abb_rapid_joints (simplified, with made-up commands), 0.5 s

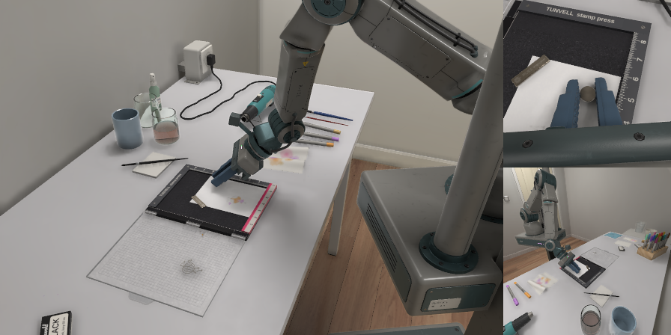R joints -71 53 -19 116 139 45 27, 330 515 790, 9 72 -68, 99 -12 0, 16. Torso joints 518. Camera -556 511 1428, 82 -7 -57, -9 -100 0
MoveAbsJ [-71.0,53.4,-19.3,116.2,138.8,45.1,26.9], v10, fine, tool0;
g_MoveTo 16.4;
Set_torso [517.7];

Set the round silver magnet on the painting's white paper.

MoveAbsJ [-70.9,54.3,-19.0,115.7,139.4,45.3,26.5], v20, fine, tool0;
g_MoveTo 12.4;
